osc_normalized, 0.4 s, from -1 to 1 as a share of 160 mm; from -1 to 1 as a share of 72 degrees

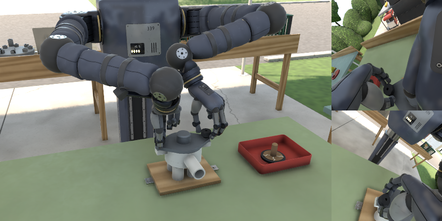R 511 -50 134, -1 0 -100, -96 27 1, 32, tips 15 23 124, 24 70 125, 6 70 125, -10 40 66, -21 39 60. L 507 86 134, 0 0 -100, -78 -62 0, 32, tips 15 -23 124, 23 -70 125, 6 -70 125, -10 -40 66, -21 -39 59. Base. Camera 1221 -242 558, -87 26 -42, 28 96 0

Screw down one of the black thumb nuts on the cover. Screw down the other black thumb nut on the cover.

[0.002, -0.001, 0.004, 0.003, -0.002, -0.002, 0.51, -0.002, 0.035, 0.000, 0.000, -0.029, 0.006, 0.000, -0.020, 0.006, 0.000, 0.000, 0.000, 0.000, 0.000, 0.000, -0.001, -0.001, -0.001, -0.002, -0.003, 0.000, 0.50, 0.002, -0.029, 0.000, -0.003, 0.031, 0.000, 0.000, 0.025, 0.000, 0.000, 0.000, 0.000, 0.000, 0.000, 0.000, 0.000, 0.000, 0.000]
